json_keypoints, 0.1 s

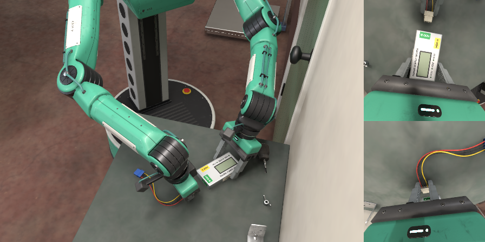R 761 -282 814, -2 24 -97, -100 -8 0, 21. L 740 -139 816, 4 -41 -91, -100 -8 -1, 68. Camera 1237 -563 1708, -59 33 -74, 49 87 0
{"right": {"points": [764.0, -311.6, 930.5, 781.8, -280.6, 814.0, 740.5, -283.9, 814.2]}, "left": {"points": [735.6, -89.5, 925.2, 696.1, -142.1, 815.6, 783.9, -135.4, 816.2]}}

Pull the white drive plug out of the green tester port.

{"right": {"points": [763.8, -313.2, 928.1, 788.7, -281.5, 811.6, 732.9, -286.0, 811.9]}, "left": {"points": [735.5, -90.4, 925.2, 686.2, -143.2, 815.2, 793.8, -135.0, 816.0]}}
